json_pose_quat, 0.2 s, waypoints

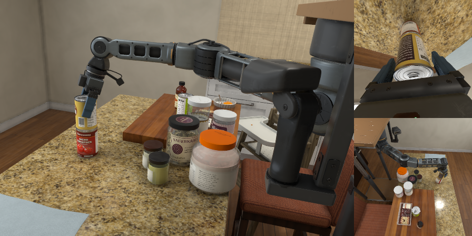R 1022 -226 180, 25 19 -95, -59 80 1, 94. Camera 520 645 548, 18 -91 -37, -97 -22 8
{"arm": {"position": [1.022, -0.226, 0.180], "rotation": [0.149, -0.309, 0.938, 0.053], "gripper": 0.094}}

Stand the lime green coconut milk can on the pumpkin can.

{"arm": {"position": [1.015, -0.232, 0.187], "rotation": [0.149, -0.308, 0.938, 0.053]}}
